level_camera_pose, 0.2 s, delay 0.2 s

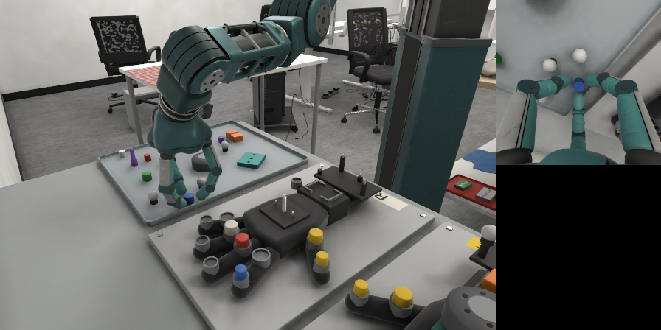R -112 309 482, 0 100 0, 63 0 -78, 27, tips 0 -22 152, 19 11 152, -19 11 152. Base. Camera 332, -1 47 88, 100 3 0
R472577371500600500563500422027t500500500i500500500m500500500 B500500500

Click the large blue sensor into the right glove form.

R472577370500600500563500422016t500507500i494497500m505497500
